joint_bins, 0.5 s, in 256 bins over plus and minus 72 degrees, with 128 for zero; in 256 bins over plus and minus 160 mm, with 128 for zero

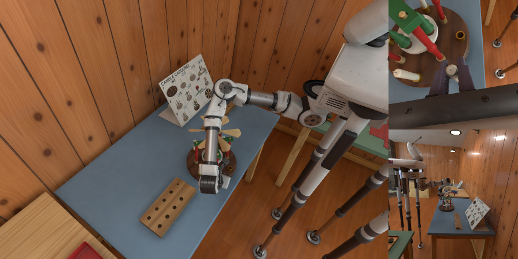R joints -23 102 -118 102 -69 104 18, 456 301 119, 14 -70 -70, -98 -19 0, 15. Torso joints 670. Base. Camera 228 832 990, 40 -57 -72, -81 -58 0

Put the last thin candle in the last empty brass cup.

134 138 121 177 91 121 113 0 128 128 128 128
